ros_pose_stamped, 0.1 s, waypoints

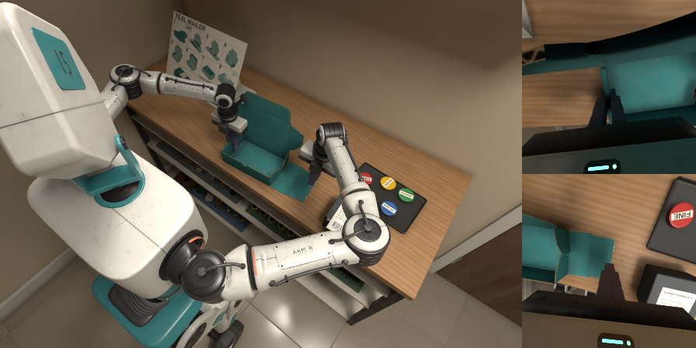R 516 -235 869, 3 9 -100, 4 -100 -9, 0. L 505 109 820, 0 0 -100, 4 -100 0, 9. Base. Camera -5 -419 1701, 44 34 -83, 59 -81 -2
right_pose: {position: {x: 0.5158, y: -0.2347, z: 0.8694}, orientation: {x: -0.999, y: -0.017, z: -0.016, w: 0.045}}
right_gripper: {position: 0.0000}
left_pose: {position: {x: 0.5054, y: 0.1089, z: 0.8199}, orientation: {x: 1.000, y: 0.019, z: -0.002, w: 0.001}}
left_gripper: {position: 0.0093}
base: {forward: 0.0000, left: 0.0000, turn_left: 0.000}

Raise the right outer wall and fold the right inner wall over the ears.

right_pose: {position: {x: 0.5154, y: -0.2480, z: 0.8414}, orientation: {x: -1.000, y: -0.018, z: -0.001, w: 0.001}}
right_gripper: {position: 0.0011}
left_pose: {position: {x: 0.5046, y: 0.1090, z: 0.8126}, orientation: {x: 1.000, y: 0.016, z: -0.004, w: 0.001}}
left_gripper: {position: 0.0083}
base: {forward: -0.0001, left: 0.0002, turn_left: 0.001}
